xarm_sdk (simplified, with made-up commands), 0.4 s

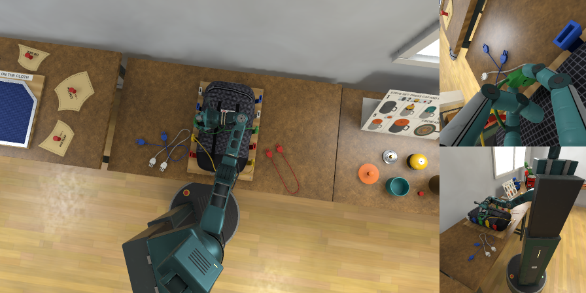R 158 529 175, -70 28 -66, 62 -22 -75, 36, tips 0 29 106, 21 12 157, -22 12 157. Base. Camera 205 205 1524, 2 12 -99, 96 -28 -1
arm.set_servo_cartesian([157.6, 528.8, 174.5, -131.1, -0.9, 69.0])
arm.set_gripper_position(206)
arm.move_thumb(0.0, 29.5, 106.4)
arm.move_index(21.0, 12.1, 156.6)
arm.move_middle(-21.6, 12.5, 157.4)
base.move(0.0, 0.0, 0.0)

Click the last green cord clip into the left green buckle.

arm.set_servo_cartesian([155.8, 529.3, 155.7, -131.3, -0.7, 69.0])
arm.set_gripper_position(121)
arm.move_index(1.9, 0.7, 148.2)
arm.move_middle(-2.1, 0.8, 149.1)
base.move(-0.1, 0.0, 0.0)
